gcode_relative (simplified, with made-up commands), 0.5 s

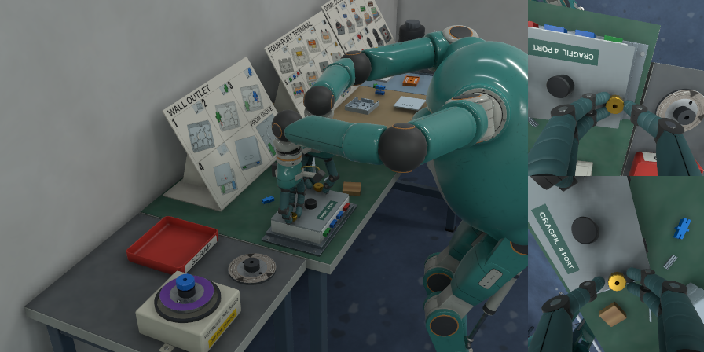R 420 214 69, 1 0 -100, 83 -56 1, 30, tips 0 -24 146, 12 23 147, -12 23 147. L 469 358 70, 0 0 -100, 20 98 0, 16, tips 0 18 145, 12 -17 147, -12 -15 146. Base. Camera 231 1688 955, 19 -85 -50, -98 -19 -5

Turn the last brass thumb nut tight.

T1 G91 G1 X0.0 Y-2.3 Z0.1 A-0.4 B0.7 C56.6 S30.7
T2 G91 G1 X1.2 Y-1.7 Z-0.1 A0.0 B0.4 C-56.5 S1.5
